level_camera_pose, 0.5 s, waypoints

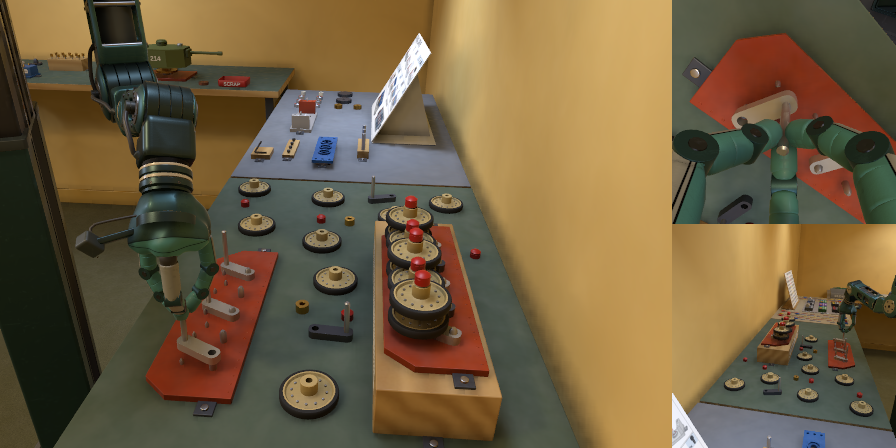R -190 403 550, 0 100 0, -15 0 99, 3, tips 0 -11 152, 9 5 152, -8 5 152. Base. Camera 500, 1 46 89, 100 -2 0
R452601388500600500485500599003t500500500i500500500m500500500 B500500500

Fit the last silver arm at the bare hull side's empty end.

R452605388500600500485500599000t500506497i492496496m508494495
